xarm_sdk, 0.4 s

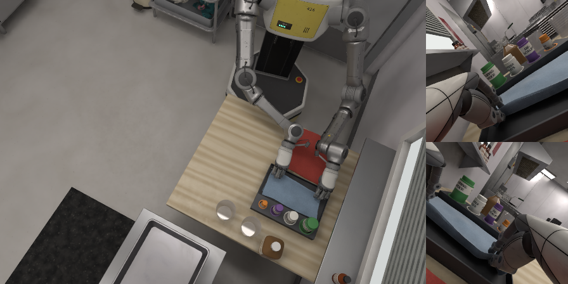R 746 117 41, 43 -4 -90, 89 -14 43, 1, tips 16 38 135, 25 54 136, 6 56 135, -11 51 132. L 792 316 40, 43 0 -90, -90 8 -43, 0, tips 17 -42 135, 26 -59 136, 7 -58 137, -11 -51 131. Base. Camera 1263 -148 1578, -36 -5 -93, -25 97 4
right.set_servo_cartesian([745.7, 116.8, 41.0, 154.5, -1.2, 81.8])
right.set_gripper_position(9)
right.move_thumb(16.4, 38.0, 135.0)
right.move_index(25.4, 54.1, 135.7)
right.move_middle(6.3, 56.4, 135.5)
right.move_ring(-11.1, 51.0, 131.6)
left.set_servo_cartesian([791.8, 316.4, 39.7, -154.5, 2.0, -94.2])
left.set_gripper_position(1)
left.move_thumb(17.0, -41.9, 135.1)
left.move_index(26.0, -58.7, 135.8)
left.move_middle(7.1, -57.9, 136.9)
left.move_ring(-10.8, -51.1, 131.3)
base.move(0.0, 0.0, 0.0)

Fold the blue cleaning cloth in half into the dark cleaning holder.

right.set_servo_cartesian([742.4, 117.9, 37.6, 154.1, -1.2, 81.8])
right.set_gripper_position(0)
right.move_thumb(18.1, 58.3, 128.0)
right.move_index(21.9, 41.5, 130.8)
right.move_middle(6.4, 51.0, 132.8)
right.move_ring(-11.1, 50.9, 131.6)
left.set_servo_cartesian([788.6, 318.3, 36.9, -154.0, 2.0, -94.1])
left.set_gripper_position(0)
left.move_thumb(19.3, -61.4, 127.4)
left.move_index(23.2, -47.8, 131.5)
left.move_middle(6.3, -48.7, 132.5)
left.move_ring(-10.9, -51.0, 131.2)
